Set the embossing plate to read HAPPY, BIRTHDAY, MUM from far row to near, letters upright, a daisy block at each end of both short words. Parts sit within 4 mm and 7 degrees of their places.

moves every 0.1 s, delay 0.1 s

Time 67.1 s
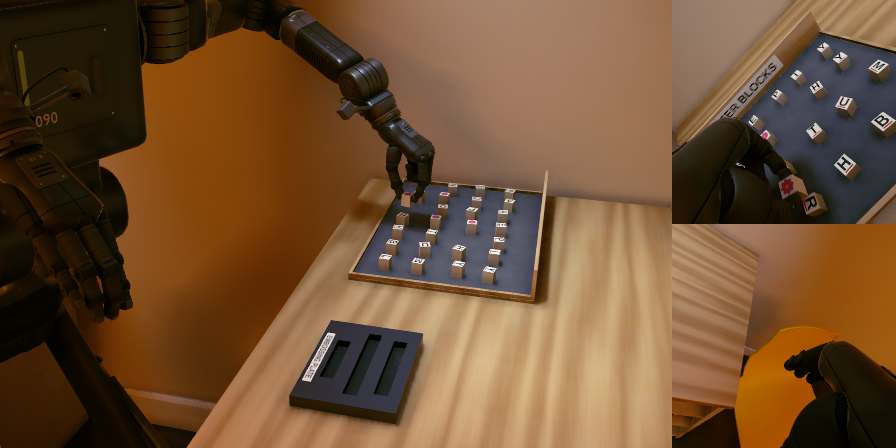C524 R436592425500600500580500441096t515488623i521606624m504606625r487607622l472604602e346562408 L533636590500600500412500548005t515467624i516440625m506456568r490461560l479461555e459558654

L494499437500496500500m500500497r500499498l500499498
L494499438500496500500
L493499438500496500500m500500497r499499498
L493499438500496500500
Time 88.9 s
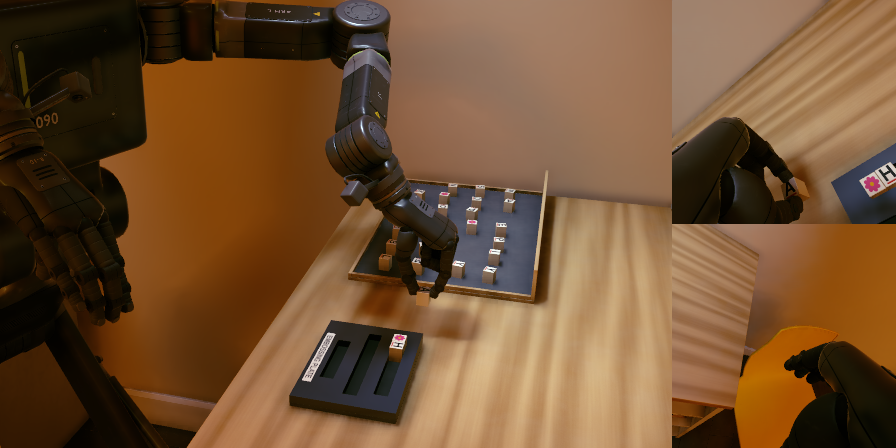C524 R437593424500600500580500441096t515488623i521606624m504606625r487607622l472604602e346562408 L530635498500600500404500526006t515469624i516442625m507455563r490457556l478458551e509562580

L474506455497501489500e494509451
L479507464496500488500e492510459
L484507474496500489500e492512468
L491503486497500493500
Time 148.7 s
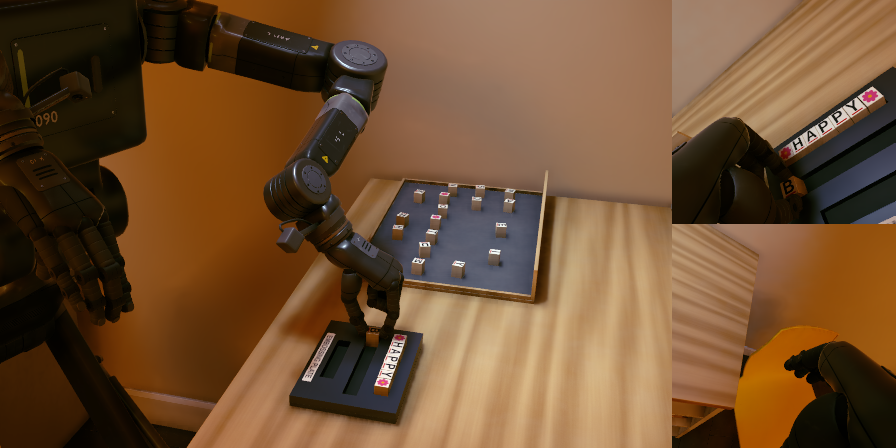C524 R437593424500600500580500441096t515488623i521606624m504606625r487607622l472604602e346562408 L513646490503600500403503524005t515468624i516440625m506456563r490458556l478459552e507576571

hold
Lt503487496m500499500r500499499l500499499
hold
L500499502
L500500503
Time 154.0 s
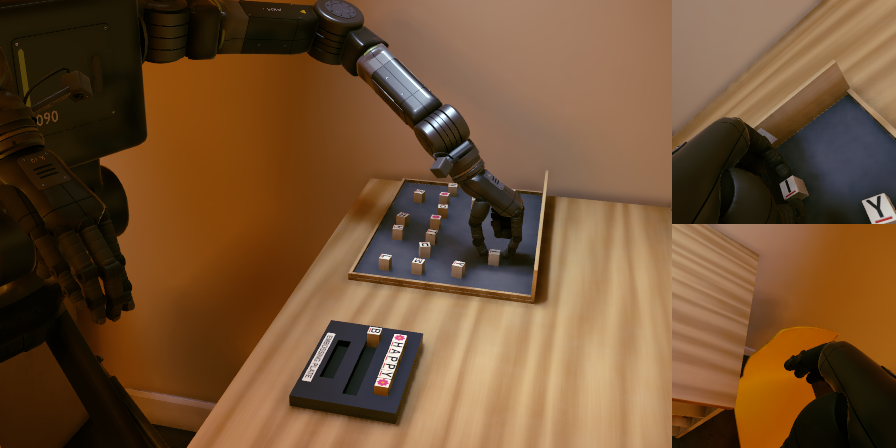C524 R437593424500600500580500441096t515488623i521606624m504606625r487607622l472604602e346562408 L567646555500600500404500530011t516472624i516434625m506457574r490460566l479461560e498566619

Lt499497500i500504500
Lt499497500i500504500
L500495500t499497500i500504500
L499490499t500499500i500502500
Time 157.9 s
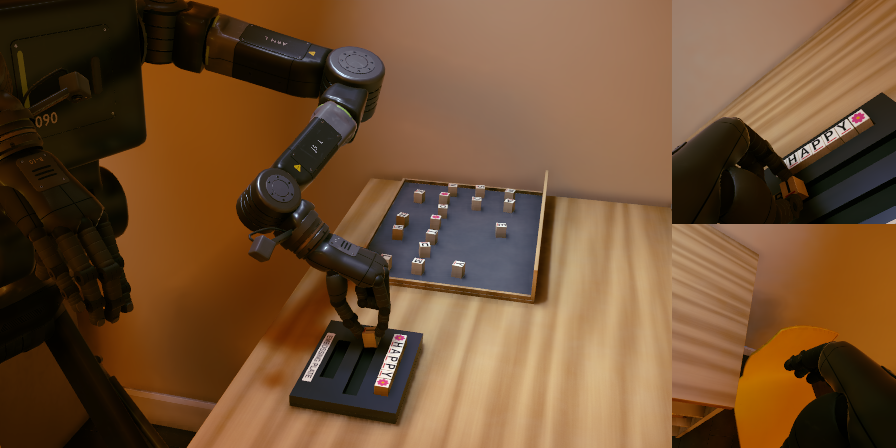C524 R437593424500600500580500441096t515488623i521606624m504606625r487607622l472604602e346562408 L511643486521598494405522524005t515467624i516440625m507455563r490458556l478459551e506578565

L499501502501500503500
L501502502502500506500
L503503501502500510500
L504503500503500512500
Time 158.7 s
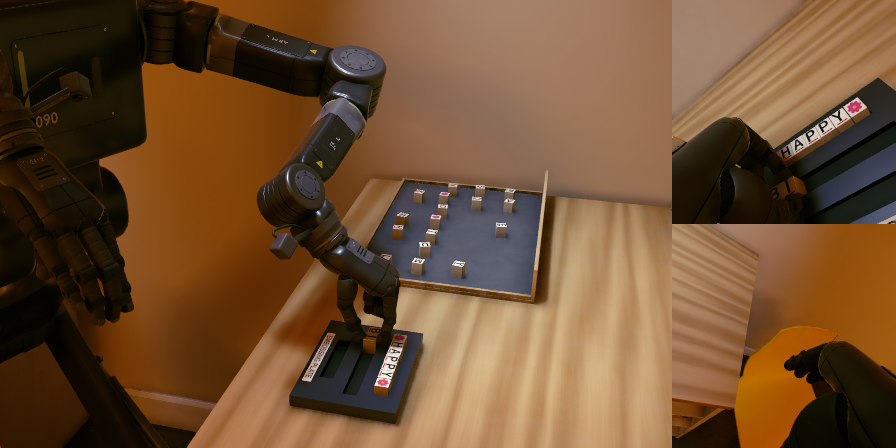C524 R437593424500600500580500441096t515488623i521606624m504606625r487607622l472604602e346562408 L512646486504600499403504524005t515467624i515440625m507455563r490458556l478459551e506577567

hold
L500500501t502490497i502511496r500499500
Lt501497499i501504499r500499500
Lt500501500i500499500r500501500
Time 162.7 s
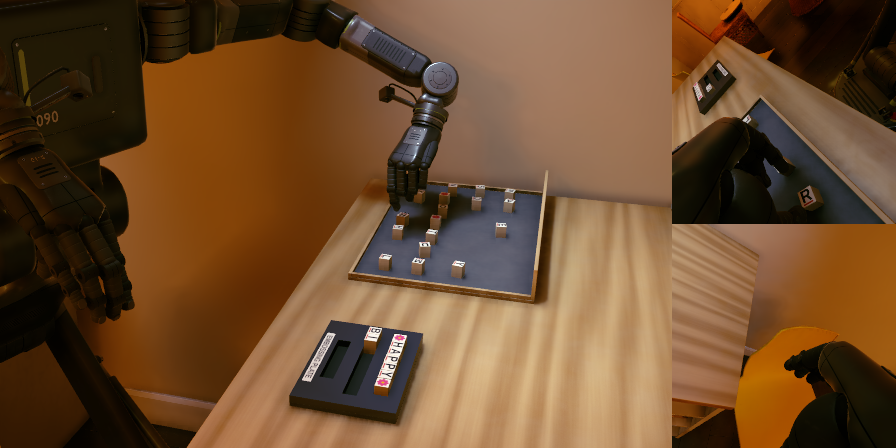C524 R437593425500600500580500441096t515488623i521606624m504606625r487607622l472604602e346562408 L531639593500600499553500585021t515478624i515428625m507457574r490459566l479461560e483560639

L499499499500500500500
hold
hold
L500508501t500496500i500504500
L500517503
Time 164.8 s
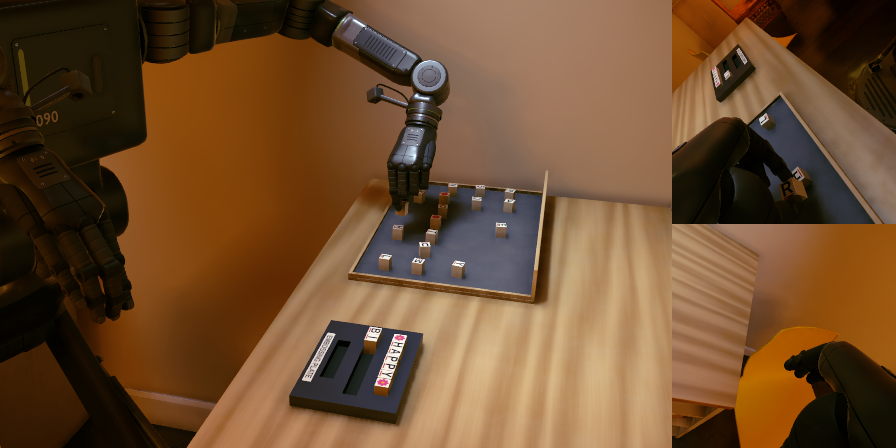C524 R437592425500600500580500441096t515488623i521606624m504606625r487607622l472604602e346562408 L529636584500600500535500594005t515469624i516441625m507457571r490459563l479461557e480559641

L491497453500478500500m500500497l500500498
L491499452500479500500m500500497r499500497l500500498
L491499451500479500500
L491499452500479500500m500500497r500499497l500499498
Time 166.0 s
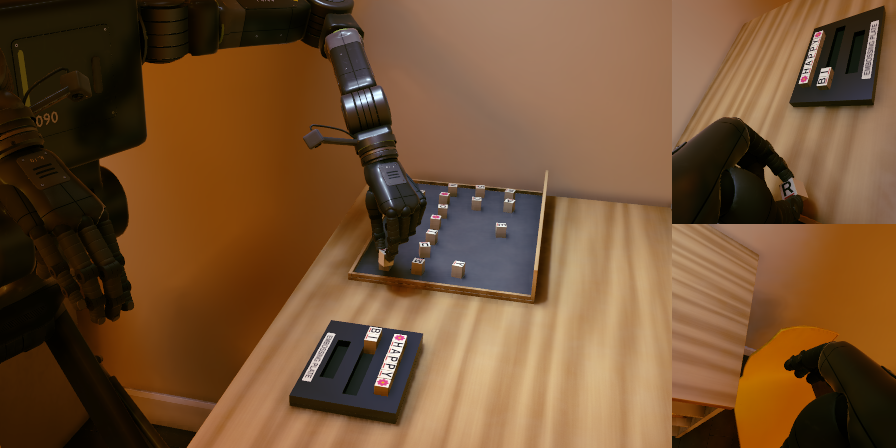C524 R437593424500600500580500441096t515488623i521606624m504606625r487607622l472604602e346562408 L519635530499600501452499588005t515469624i516441625m507456563r490458556l478458551e494561626

L492499452499477499500
L492499452499478499500
L492499452499478500500e519512442
L491499453500478500500e516510438
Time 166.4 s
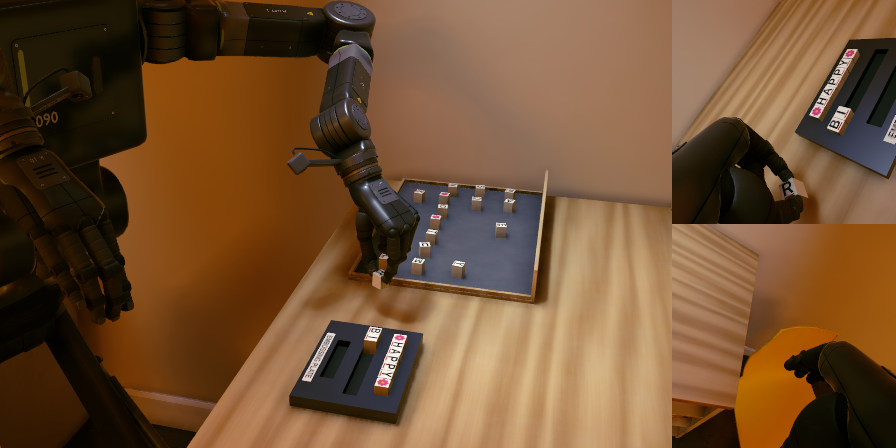C524 R437593424500600500580500441096t515488623i521606624m504606625r487607622l472604602e346562408 L516635511500600500428500570005t515469624i516441625m507455563r490458556l478458551e503566608

L491500453499478498500e511512435
L491502454499479496500e506514435
L491504457497481493500e500516438
L491506461496483490500e496517443
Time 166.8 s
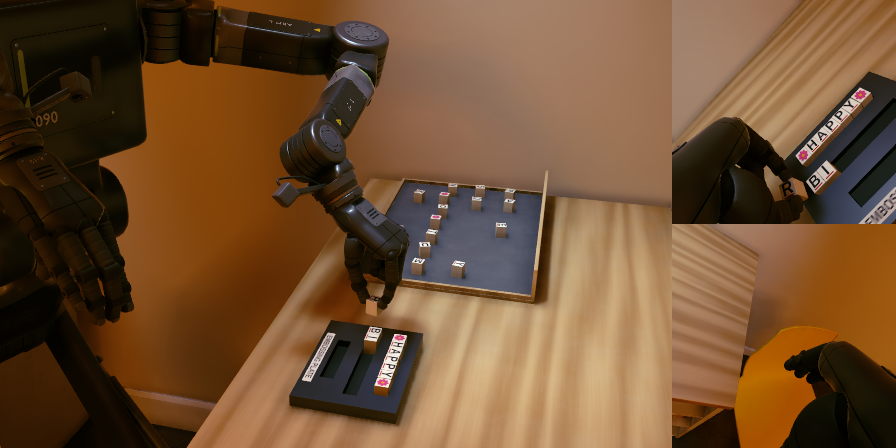C524 R437593424500600500580500441096t515488623i521606624m504606625r487607622l472604602e346562408 L513636493503600499412503547005t515469624i516441625m507455563r490458556l478458551e508570584

L491507469495485489500e493517452
L493507478495487489500
L496504489497492493500
hold
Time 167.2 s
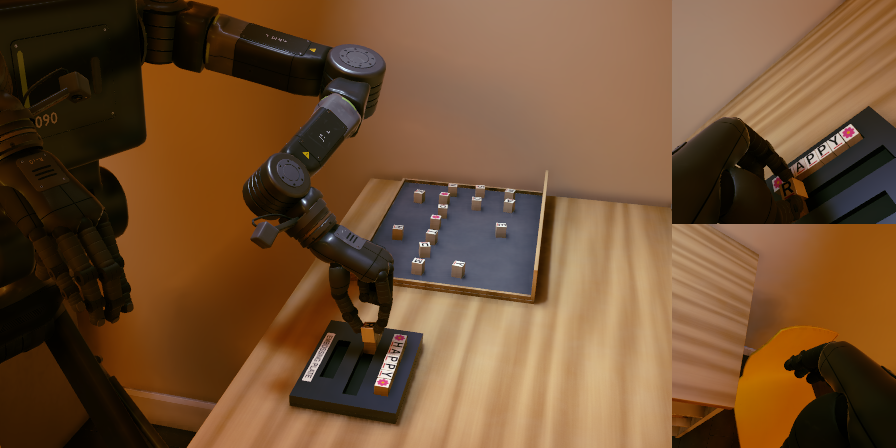C524 R437593424500600500580500441096t515488623i521606624m504606625r487607622l472604602e346562408 L511639481517598495406517528005t515469624i516441625m507455563r490458556l478458551e506576565

hold
hold
L499505502500497499500
L499510503500494498500
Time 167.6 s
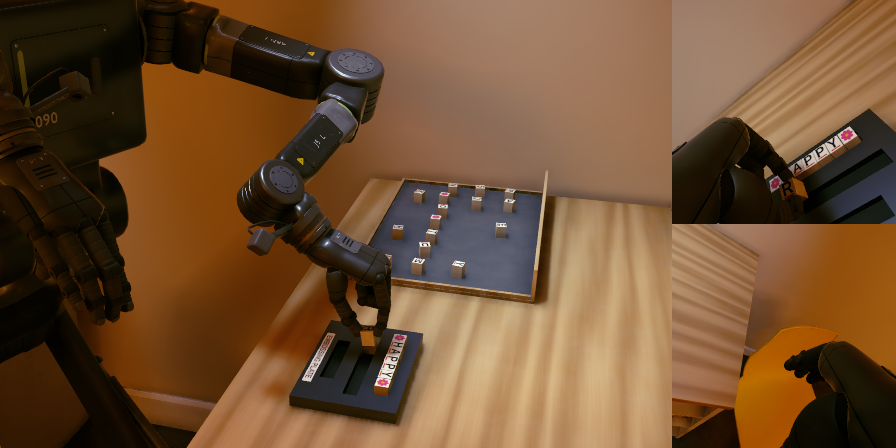C524 R437593424500600500581500441096t515488623i521606624m504606625r487607622l472604602e346562408 L511639481518598495405519527005t515469624i516441625m507455563r490458556l478458551e505578562

L498512503
L499508503
L498504503t503486496r499499500
L497501503500500501500
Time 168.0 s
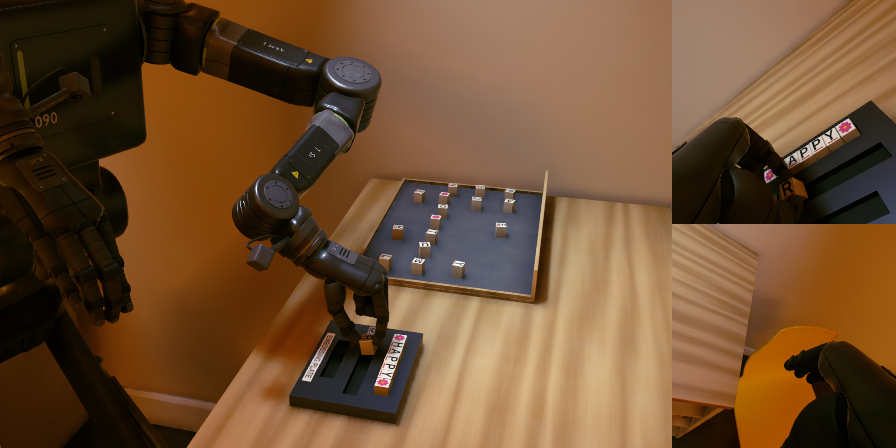C524 R437593424500600500580500441096t515488623i521606624m504606625r487607622l472604602e346562408 L510643481520598496405520522005t515469624i516441625m507455563r490458556l478458551e504581560

L498500503501500503500
L501501502502500506500
L504503501503500510500
L504504500503500512500
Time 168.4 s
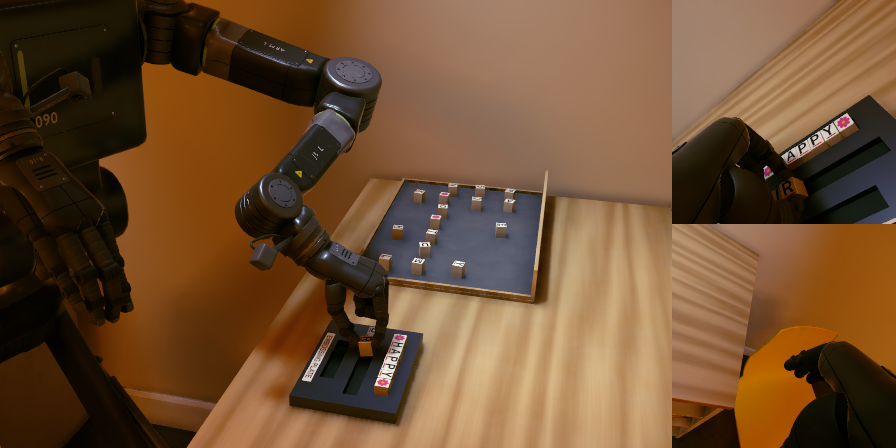C524 R437593424500600500580500441096t515488623i521606624m504606625r487607622l472604602e346562408 L510644482515599498404515522005t516468624i516441626m507455563r490457556l478458551e504581561

L504503501503500511500
L503502501502500508500
L501501501
hold
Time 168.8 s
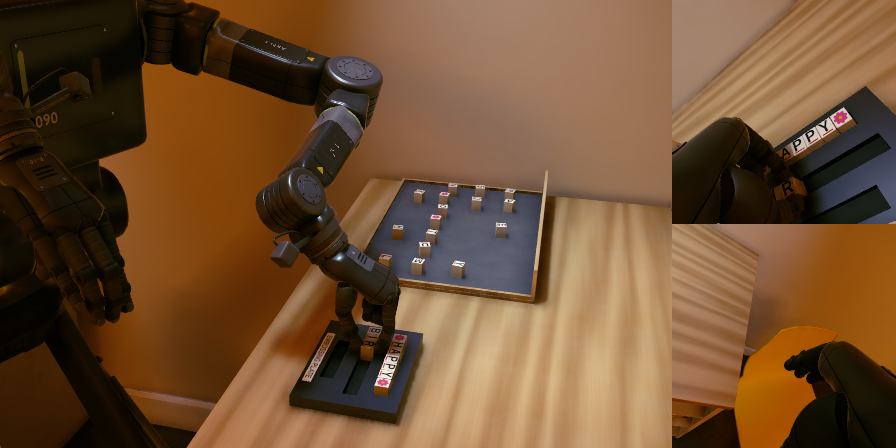C524 R437593424500600500580500441096t515488623i521606624m504606625r487607622l472604602e346562408 L511646482502600502403501522005t516468624i516441625m507455563r490457556l478458551e504580562

hold
L500500501t501493498i501507498
L500501502t500501500i500501500
Li500499500
L499500502t500501500i500498500
L498498502t500502500i500497500e501496499
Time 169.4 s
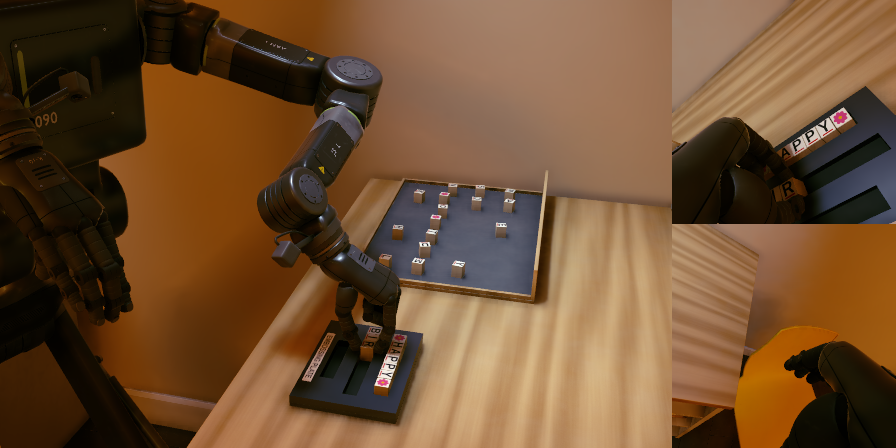C524 R436593424500600500580500441096t515488623i521606624m504606625r487607622l472604602e346562408 L511646482502600501403501522007t516470624i516440626m507455563r490457556l478458551e504580562

L498495502t500503500i499497500
L498489501t500509500i499490500m500500503r500502503l500501503
L500483503t499507500i499490500r501503504
L502479509i499493500m499501507r500502506l501502506
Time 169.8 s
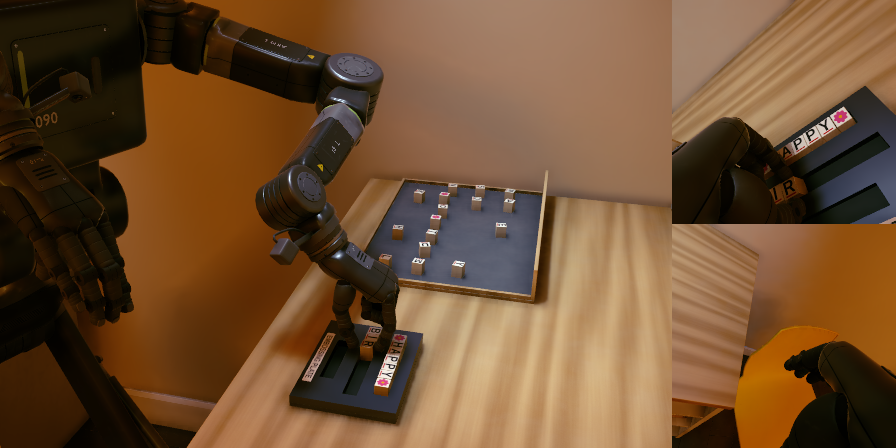C524 R437593424500600500580500441096t515488623i521606624m504606625r487607622l472604602e346562408 L510644482502600502402501522013t516474624i516435626m507455564r490457557l478458551e505579562

L506479519500501500500m499501508l500501503
L510482531500502500500l500500503
L514484541500503501500m500501503r500500502l500500502e507485545
L517490550500503501500m500500502r500500502e504486554
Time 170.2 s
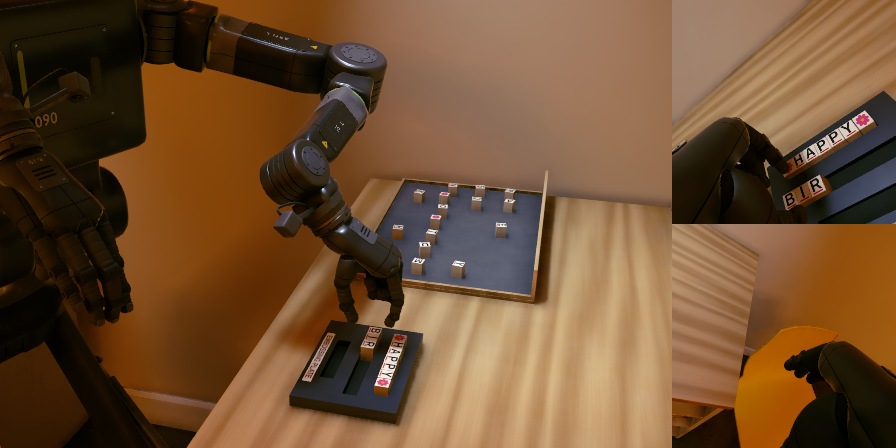C524 R437593424500600500581500441096t515488623i521606624m504606625r487607622l472604602e346562408 L512637488502600502403501523021t515478624i515428626m506457572r490460562l478460556e507575569

L519495555499503501500r500500502e499489559
L519499558r500500502l501500501e495491562
L519500559500502500500m500499501e490491563
L519499557500503500500e486488559
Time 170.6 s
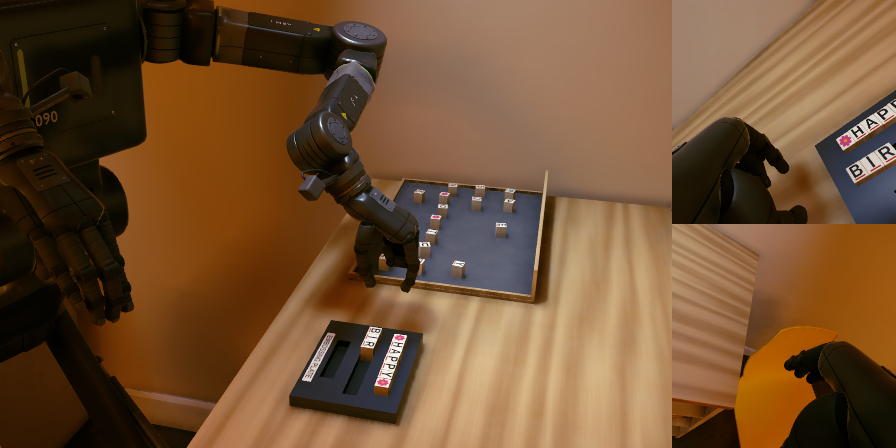C524 R437593424500600500580500441096t515488623i521606624m504606625r487607622l472604602e346562408 L519635508501600501404501527021t515479624i515428626m506457574r490460565l478460558e507571592

L520499557500503500500l500501501
L520499558500503500500
L519500558500503501500
L520499557
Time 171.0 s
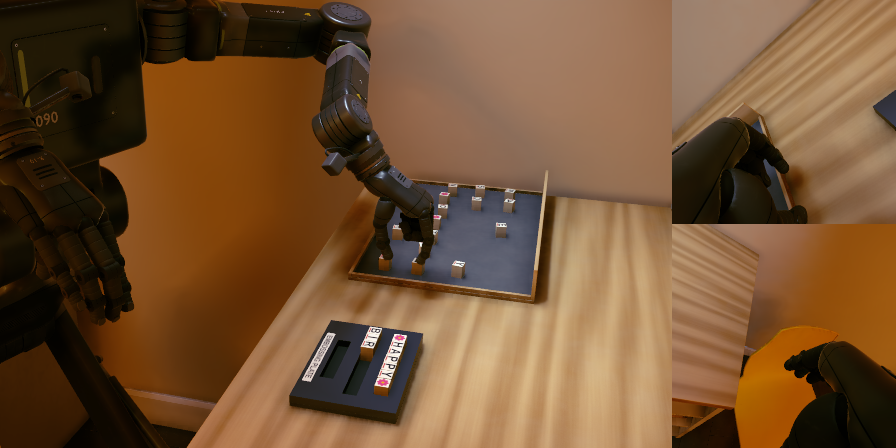C524 R437593424500600500580500441096t515488623i521606624m504606625r487607622l472604602e346562408 L527635530501600501405501531021t515479624i515428626m506456574r490460566l478461559e500566615

L520499557500502500500
L520499558500503500500
L519500557500503500500
L519505554499503500500
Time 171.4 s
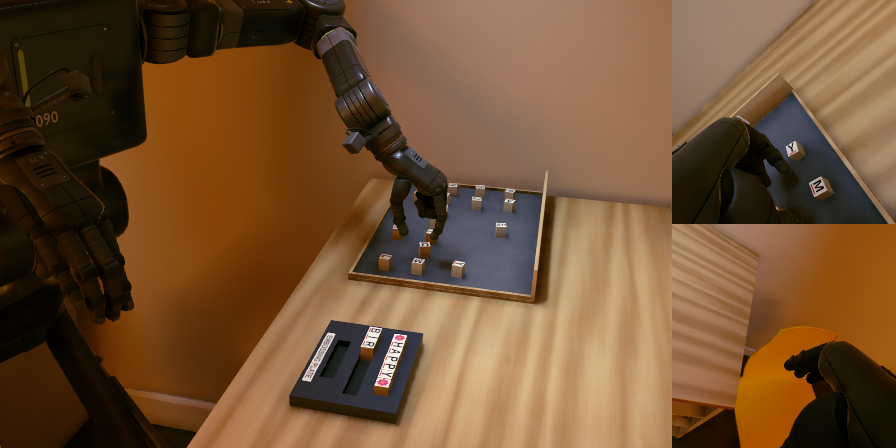C524 R437593425500600500580500441096t515488623i521606624m504606625r487607622l472604602e346562408 L535635552500600501406500534021t515479624i515428626m506456574r490460566l478461559e488562633

L517510548
L514511539500502500500
L510507528500502500500
L505503515
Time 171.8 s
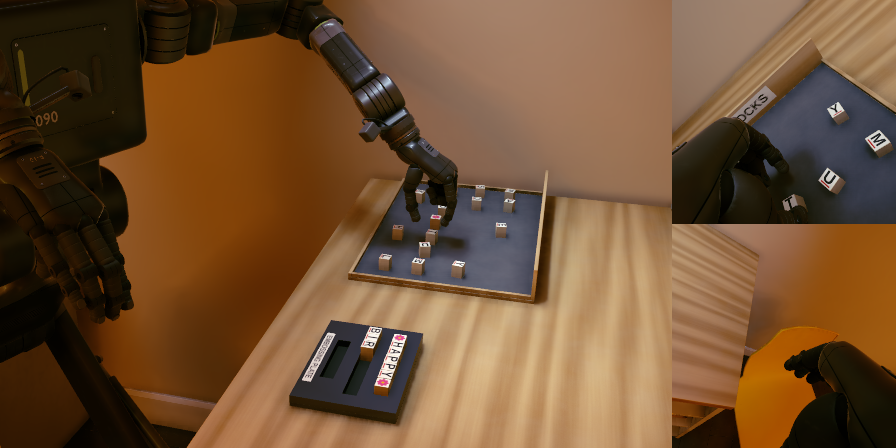C524 R437592425500600500580500441096t515488623i521606624m504606625r487607622l472604602e346562408 L542638571500600500407500537021t515479624i515428626m506456574r490460566l478461559e479559642

L502501506
hold
hold
hold
hold
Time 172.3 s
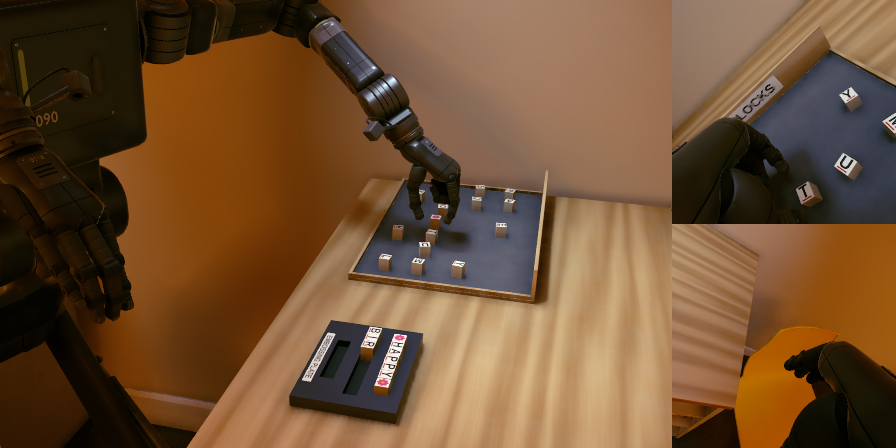C524 R437593425500600500580500441096t515488623i521606624m504606625r487607622l472604602e346562408 L543639576500600500408500538021t515479624i515428626m506456574r490460566l478461559e478558643

hold
L499499497
hold
hold
hold
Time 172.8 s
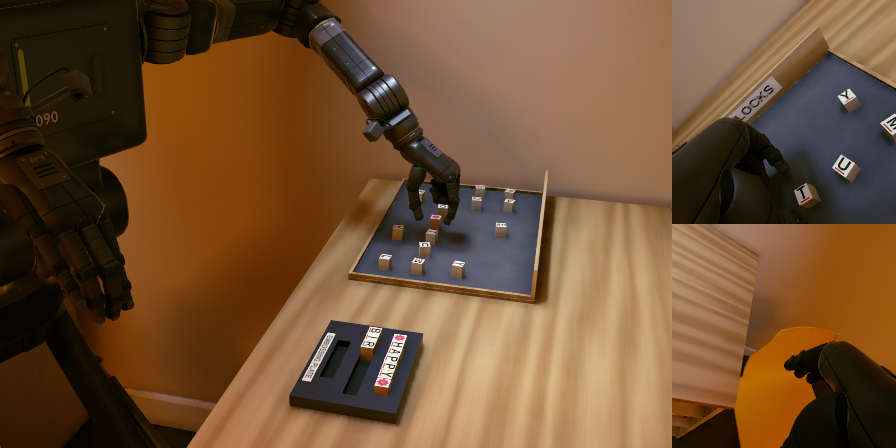C524 R437593425500600500580500441096t515488623i521606624m504606625r487607622l472604602e346562408 L543639575500600500408500538021t515479624i515428626m506456574r490460566l478461559e478559643

L500508500t500498500i500504500
L499517500500501500500t500495500i500506500
L499520500i500507500
L500515500t500496500i500507500
L500508499t500496500i501507500
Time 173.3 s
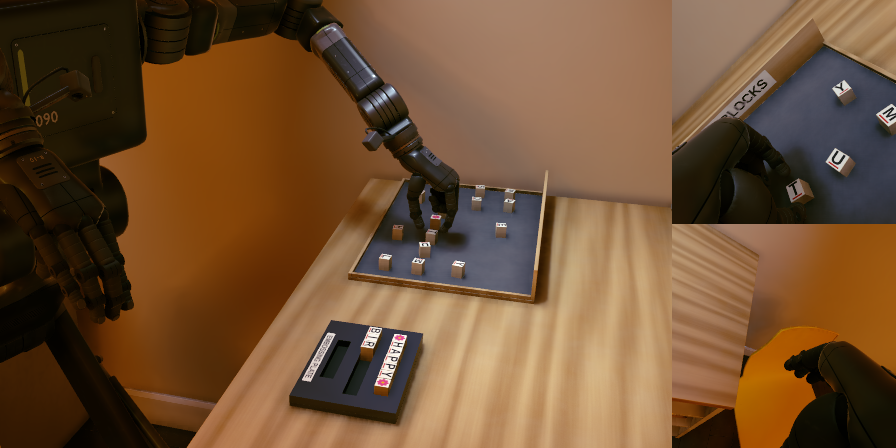C524 R437593425500600500580500441096t515488623i521606624m504606625r487607622l472604602e346562408 L543644575500600500408500539015t515475624i515433626m506456574r490460566l478461559e479560642

Lt500496500i501507500
Lt500496500i501507500
Lt499496500i500507500
L500499500t500497499i500505498
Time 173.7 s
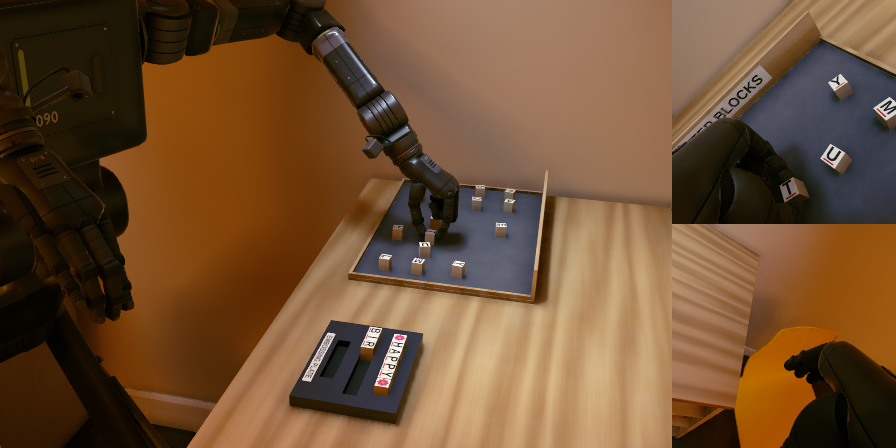C524 R437593425500600500580500441096t515488623i521606624m504606625r487607622l472604602e346562408 L543646575500600500408500539008t515471624i516440626m506456574r490460566l478461559e480560641

L500499500t500492497i501509496m500500498r500500499l501500499
L500496500t502486495i503513494m500500497r500500497l501500497
L499491498t502485496m500500497
L497483492t502485496i502513495m500500497r500500497
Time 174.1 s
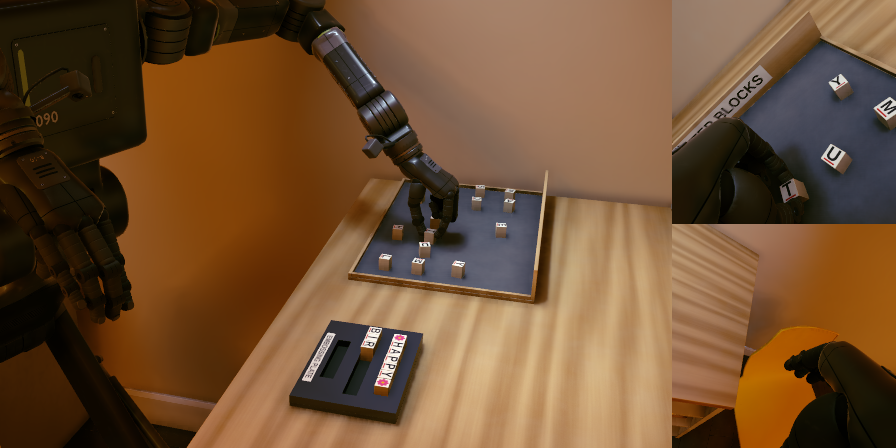C524 R437593425500600500580500441096t515488623i521606624m504606625r487607622l472604602e346562408 L543646575500600500408500539006t515471624i516443625m506456573r490460565l479461558e480560641

L494478483500499500500m500500497r500500497l501499497
L491475471m500500497
L487477461500498501500m500500497r500500497
L485485453m500500497r500499497l500500498
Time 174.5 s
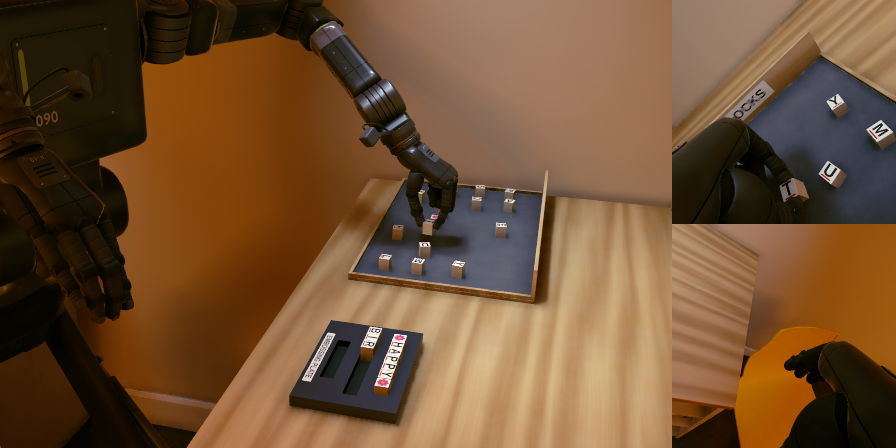C524 R437592425500600500580500441096t515488623i521606624m504606625r487607622l472604602e346562408 L541639570500600500408500538006t515470624i516443625m506456569r490460561l479460555e480560641

L483493448501498500500e527507474
L482498446501498500500m500500497r500499498l500500498e530508468
L481498444500498500500e531508462
L481499445500498500500e530509458
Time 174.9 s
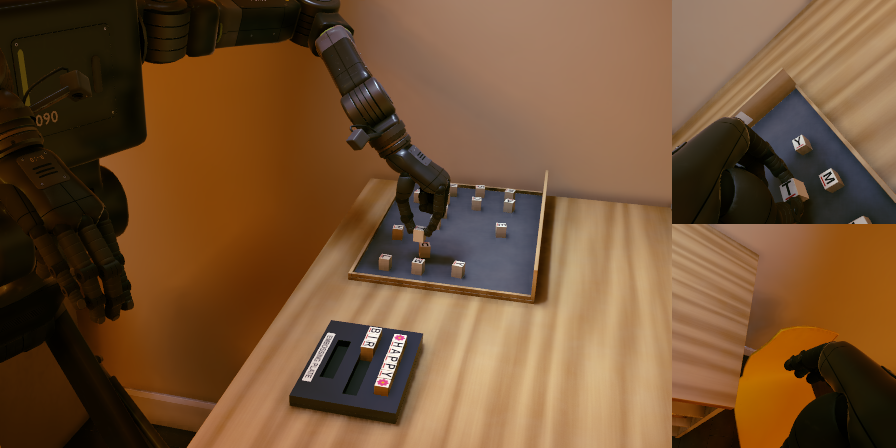C524 R437593425500600500580500441096t515488623i521606624m504606625r487607622l472604602e346562408 L535635551500600500407500536006t515470624i516443625m506456566r490459558l479460553e489562632

L481499445m500499498r500499499l500499499
L481499446500498500500
L481499446
L482499446500498500500m500500499r499499499l500499499
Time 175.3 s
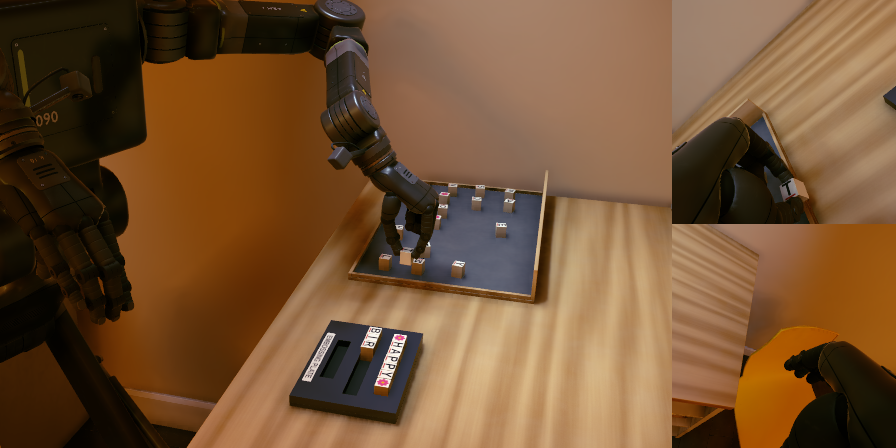C524 R437593424500600500580500441096t515488623i521606624m504606625r487607622l472604602e346562408 L527635530500600500406500533006t515470624i516443625m506455564r490458557l478459551e500566615

L481499445e517509444
L482499446500498500500e513508443
L481499446e509507442
L481501447499498498500e504510441
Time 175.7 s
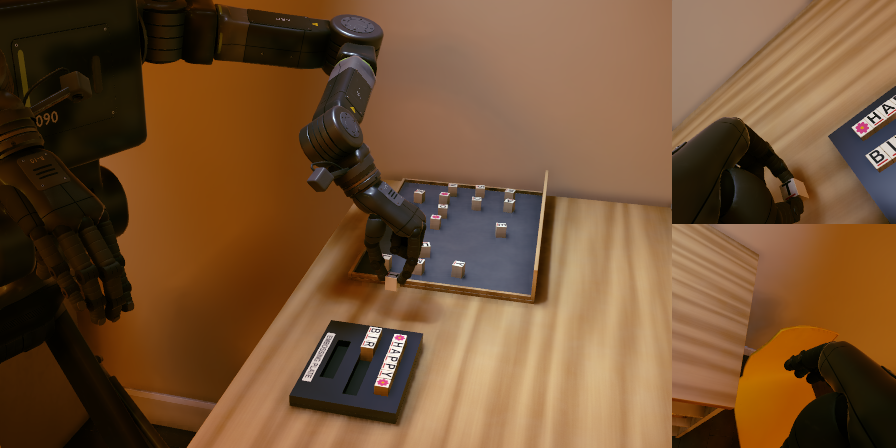C524 R437593424500600500580500441096t515488623i521606624m504606625r487607622l472604602e346562408 L520635508500600500405500531006t515470624i516443625m506455563r489457556l478458551e507570594

L481502448499498496500e500510442
L481504451498498493500e496512445
L482506455497499490500e492513449
L485507465496499488500e491513459
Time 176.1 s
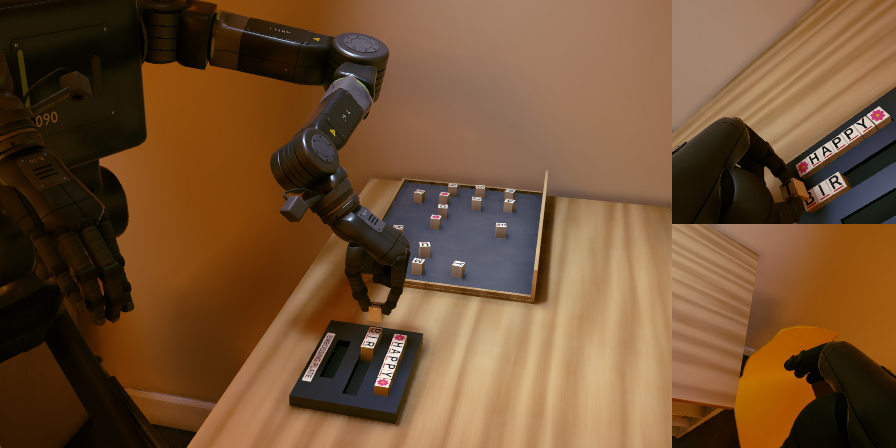C524 R437593424500600500580500441096t515488623i521606624m504606625r487607622l472604602e346562408 L514636488504600499404504529006t515470624i516443625m506455563r489457556l478458551e507574571

L488506475496499489500e491511469
L493504487497499493500
hold
L500500501499500499500
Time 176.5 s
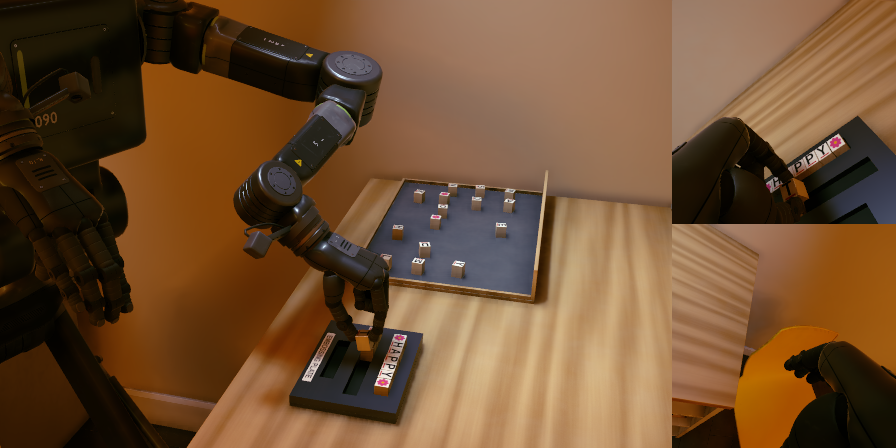C524 R437593424500600500580500441096t515488623i521606624m504606625r487607622l472604602e346562408 L509638476517598495405518527006t515470624i516443625m506455563r489457556l478458551e504578558

hold
hold
L500506502501498500500
L501511503501496500500
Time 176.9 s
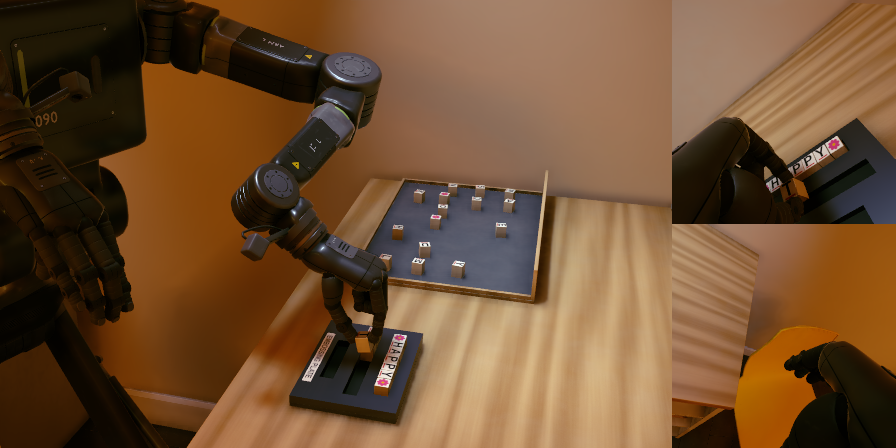C524 R437593424500600500581500441096t515488623i521606624m504606625r487607622l472604602e346562408 L509639476518598494406519527006t515470624i516443625m506455563r489457556l478458551e504578558

L500513504
L499508504
L498504503
L497501503
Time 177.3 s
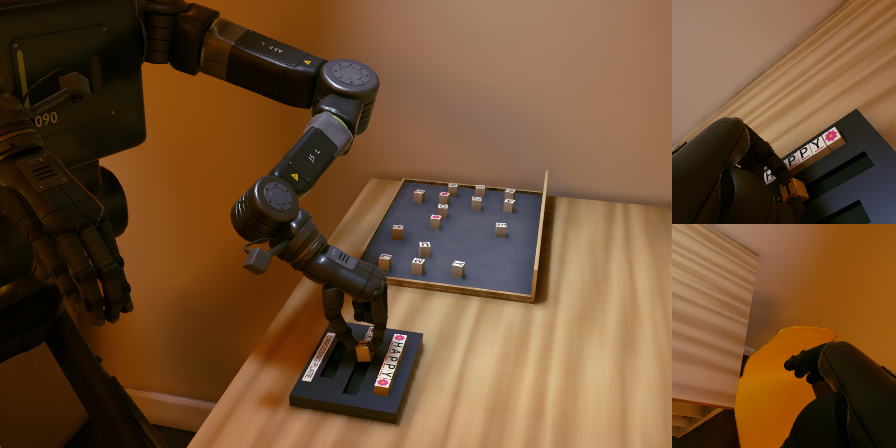C524 R437593424500600500580500441096t515488623i521606624m504606625r487607622l472604602e346562408 L509643477518598496405519524006t515470624i516443625m506455563r489457556l478458551e503581557

L499501502501500503500
L501501501501500506500
L503503501503500510500
L504503501503500512500
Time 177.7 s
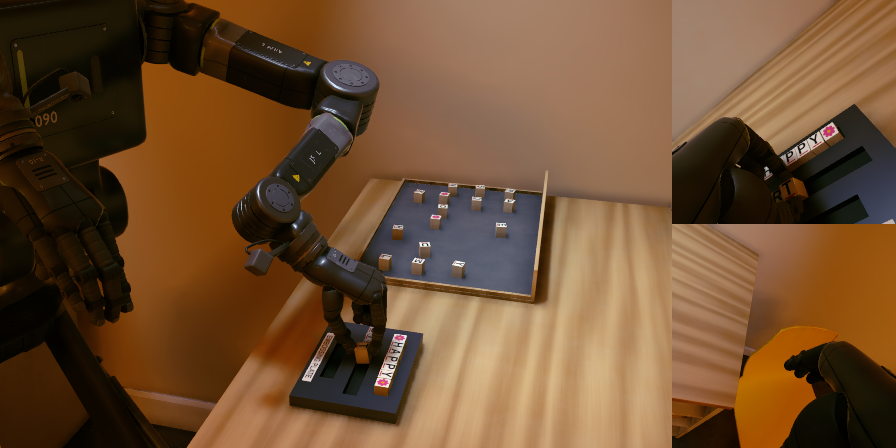C524 R437593424500600500580500441096t515488623i521606624m504606625r487607622l472604602e346562408 L509644477515599497404515524006t515470624i516442625m506455563r489457556l478458551e503581558

L504503501503500511500
L503503501502500508500
hold
hold
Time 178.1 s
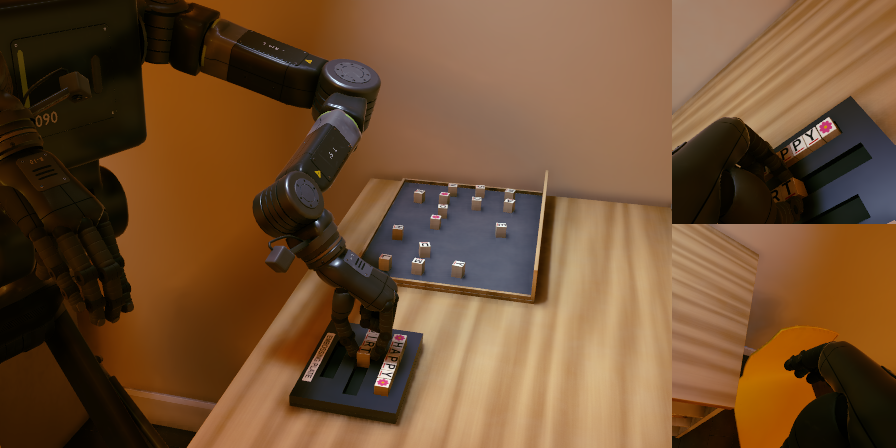C524 R437593424500600500580500441096t515488623i521606624m504606625r487607622l472604602e346562408 L510646477501600501403501524006t515470624i516442625m506455563r489457556l478458551e503581559

hold
L500501501t502490497i502510497
Lt501496499i501503499
Lt500501500i500499500
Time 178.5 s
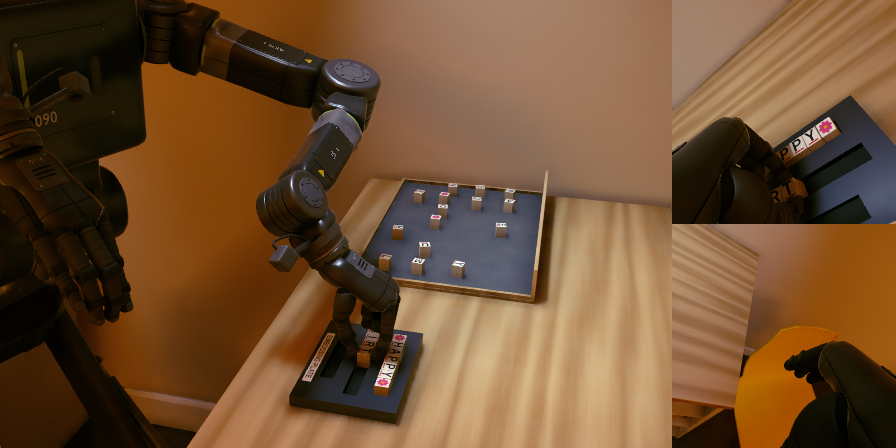C524 R437593424500600500580500441096t515488623i521606624m504606625r487607622l472604602e346562408 L510646477500600501403500524007t515470624i516442625m506455563r489457556l478458551e503581559

L499501502i500498500
L499499502t500501500i499498500e501496499
L498496502t500502500i499497500
L498490502t500506500i499492500m500500502r500501501l500501501
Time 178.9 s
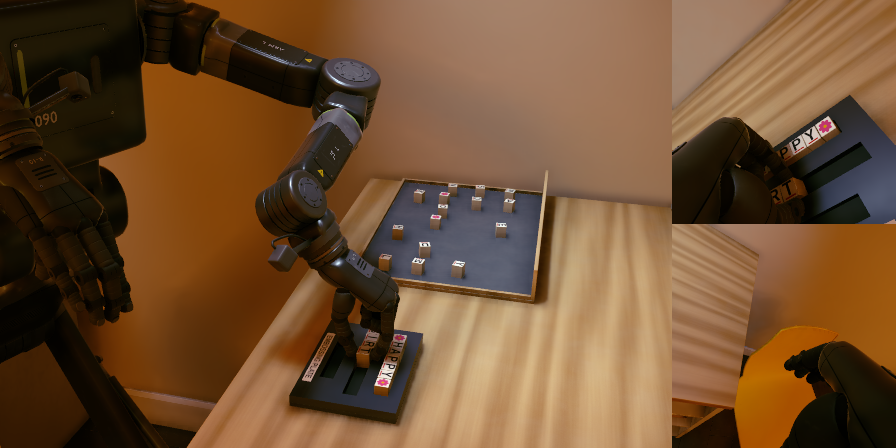C524 R437593424500600500580500441096t515488623i521606624m504606625r487607622l472604602e346562408 L510646477500600501403500524010t515472624i516440625m506455563r489457556l478458551e503581559

L499483503t500509500i500488500m500499504r501503503l501503503
L501479510t500506500i500490500m500500505r500502506l500501504
L503479518t500501500i500495500m500502508r500501504l501501503
L505481530t500499500m500502507r500500503l501500505
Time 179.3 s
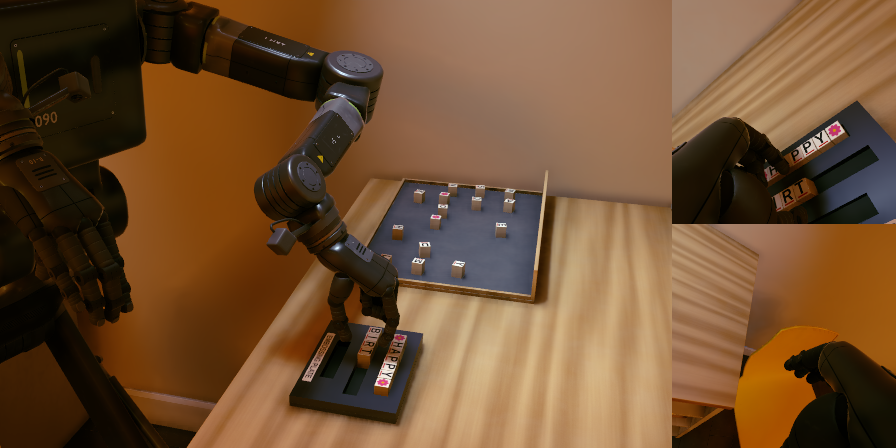C524 R437593424500600500580500441096t515488623i521606624m504606625r487607622l472604602e346562408 L510640479500600501403500524023t515479624i515429625m506455567r490460560l478460554e505578560

L507484539r500500502
L509490549500499501500m500500502r500500502l500500504e507489548
L510496554m500500501r500500502e504490553
L510499558r500500502e500491557
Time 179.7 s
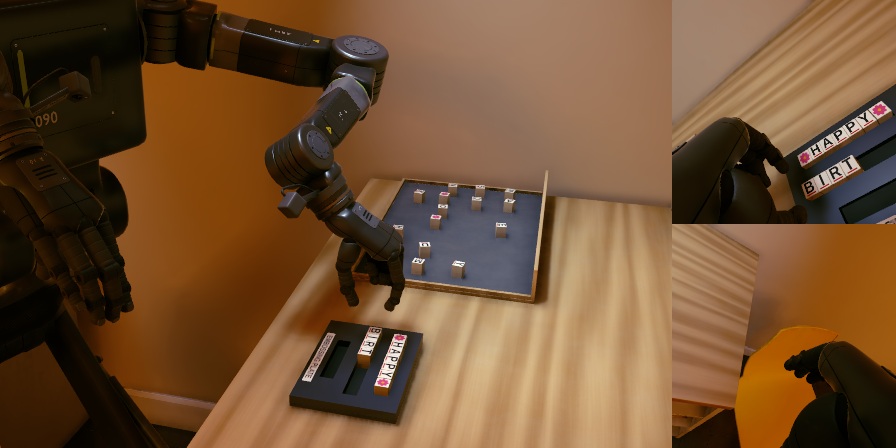C524 R437593424500600500581500441096t515488623i521606624m504606625r487607622l472604602e346562408 L513635495500600501403500523021t515478624i515428625m506457573r490460563l479461558e507574574

L509500558500500500500r500500502e495493559
L509499558r500500502e491491559
L510500558
L510499557
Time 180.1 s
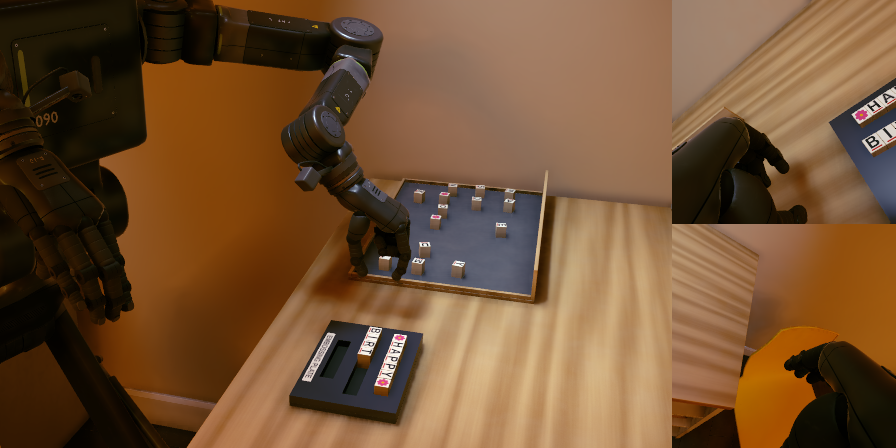C524 R437593424500600500580500441096t515488623i521606624m504606625r487607622l472604602e346562408 L516635517500600501403500523021t515478624i515428625m506457574r490460566l478461559e506571596

L510499557500499500500
L510499557
L510499557
L510500556
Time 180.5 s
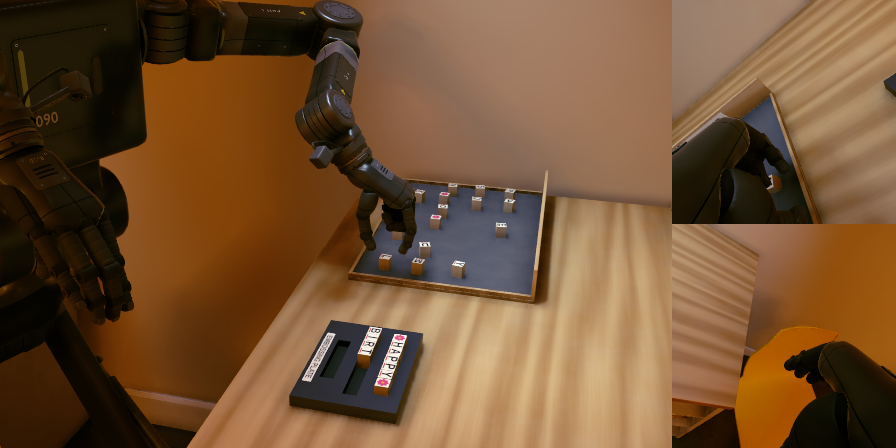C524 R437593424500600500580500441096t515488623i521606624m504606625r487607622l472604602e346562408 L521635539500600501403500522021t515478624i515428625m506457574r490460566l478461559e498567619

L510499557
L510499556
L510500556
L509505553
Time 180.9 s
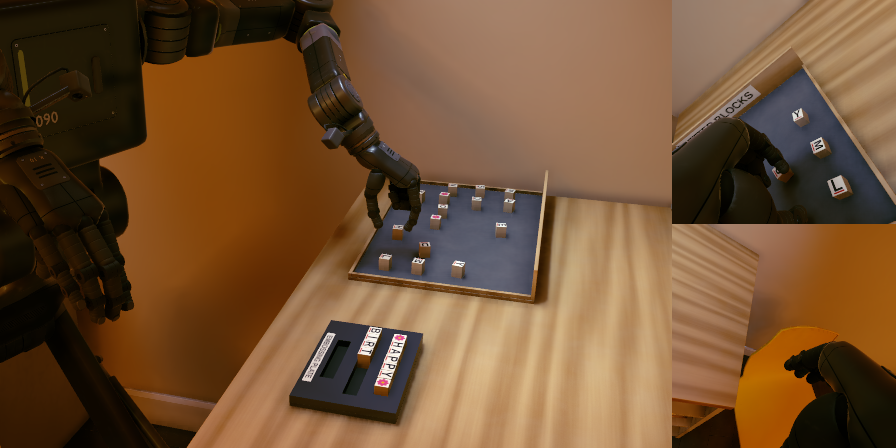C524 R437593425500600500580500441096t515488623i521606624m504606625r487607622l472604602e346562408 L524635561500600501403500523021t515478624i515428625m506457574r490460566l478461559e484561637

L508509548
L507510538
L506507528499499500500
L503504515
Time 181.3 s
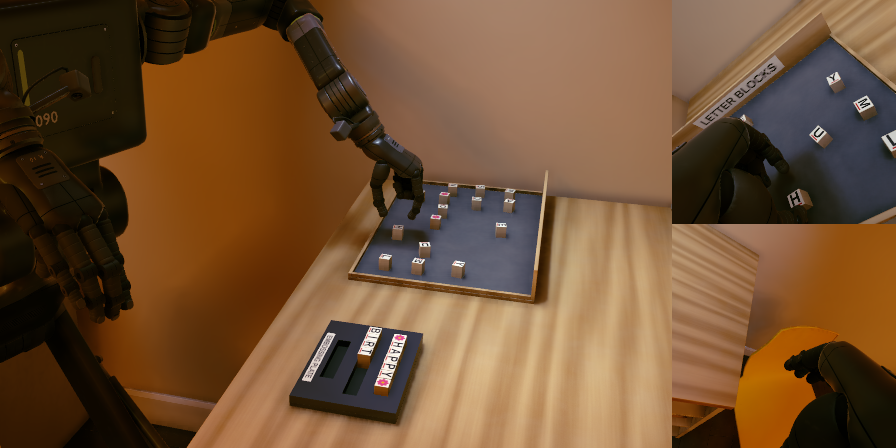C524 R436592425500600500580500441096t515488623i521606624m504606625r487607622l472604602e346562408 L527638578500600500403500522021t515478624i515428625m506457574r490460566l478461559e472556647

hold
L500500500
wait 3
L500508498501501500500t500498500i500502500
L500517497t500496500i500504500
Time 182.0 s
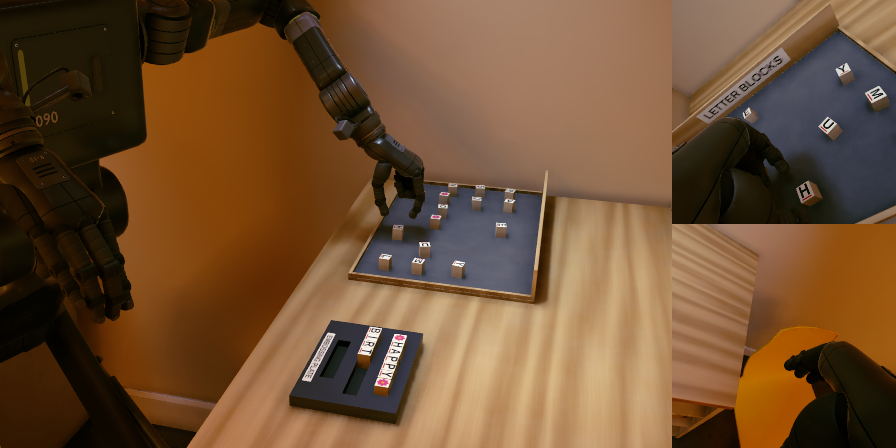C524 R437592425500600500580500441096t515488623i521606624m504606625r487607622l472604602e346562408 L528639581500600500402500522021t515478624i515428625m506457574r490460566l478461559e470555648

L499520497t500496500i500504500
L500515498t500496500i500504500
L500508499t500497500i500504500
Lt500497500i500505500
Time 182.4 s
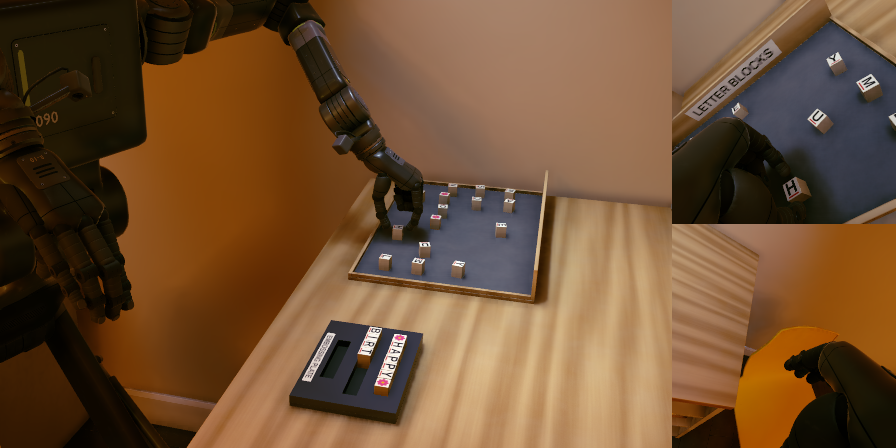C524 R437593425500600500580500441096t515488623i521606624m504606625r487607622l472604602e346562408 L528645580500600500403500523015t515474624i515432625m506457574r490460566l478461559e473557646

Lt500497500i500505500
Lt500496500i500505500
Li500505500
Lt499496500i500505500
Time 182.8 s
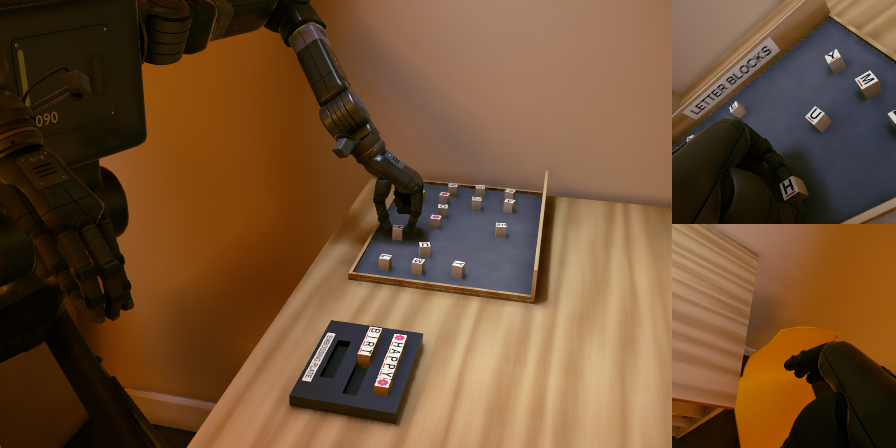C524 R437592425500600500580500441096t515488623i521606624m504606625r487607622l472604602e346562408 L528646580500600500403500522008t516471624i516438625m506457574r490460566l478461559e473557646

L500496500t499499499i500502499
L500491498t500493498i501507497m500500499r500500499l501500499
L498483491t502488496i502512495m500500497r500500497l501500497
L496478481t502486496i502513496
